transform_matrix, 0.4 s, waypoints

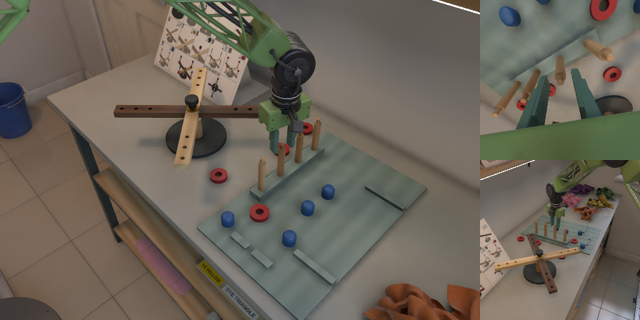R 954 -170 117, 0 0 -100, -100 -4 0, 36. Base. Camera 562 -791 773, 30 66 -69, 90 -43 -2
matrix: 0.043 -0.999 -0.003 0.954 -0.999 -0.043 -0.002 -0.170 0.002 0.004 -1.000 0.117; gripper: 0.036
base: 0.000 0.000 0.000

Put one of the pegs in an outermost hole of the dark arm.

matrix: 0.043 -0.999 -0.003 0.953 -0.999 -0.043 -0.002 -0.170 0.002 0.003 -1.000 0.081
